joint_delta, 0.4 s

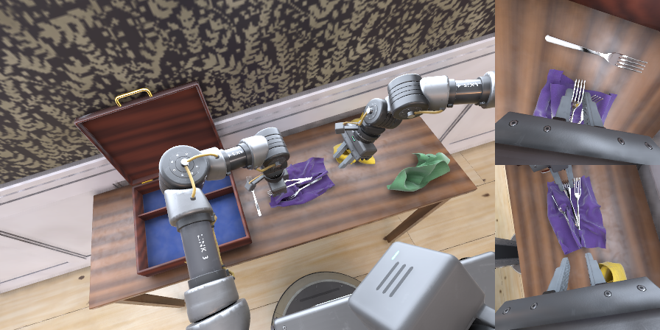R joints 106 38 -110 111 -52 15 77, 505 -151 101, 0 42 -91, 100 -1 0, 30. L joints 101 8 -114 96 -67 8 90, 510 72 19, 1 0 -100, 100 4 1, 20. Torso joints 608. Base. Camera 128 145 883, 51 -1 -86, -26 -95 -15

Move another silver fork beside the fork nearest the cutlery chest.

L500500500501500500501490
